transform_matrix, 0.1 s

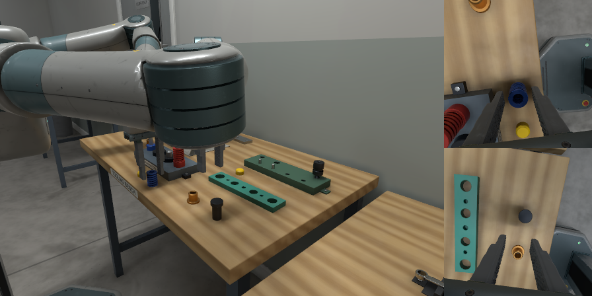R 435 -365 132, 0 0 -100, -100 -6 0, 42. L 371 -133 42, 0 0 -100, -100 -6 0, 48. Base. Camera 81 -902 399, 55 76 -33, 81 -59 0
right matrix: 0.057 -0.998 0.003 0.435 -0.998 -0.057 0.001 -0.365 -0.001 -0.003 -1.000 0.132; gripper: 0.042
left matrix: 0.060 -0.998 -0.004 0.371 -0.998 -0.060 0.001 -0.133 -0.001 0.004 -1.000 0.042; gripper: 0.048
base: 0.000 0.000 0.000

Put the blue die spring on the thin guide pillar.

right matrix: 0.057 -0.998 0.003 0.435 -0.998 -0.057 0.001 -0.365 0.000 -0.003 -1.000 0.132
left matrix: 0.060 -0.998 -0.002 0.371 -0.998 -0.060 0.000 -0.133 0.000 0.002 -1.000 0.029
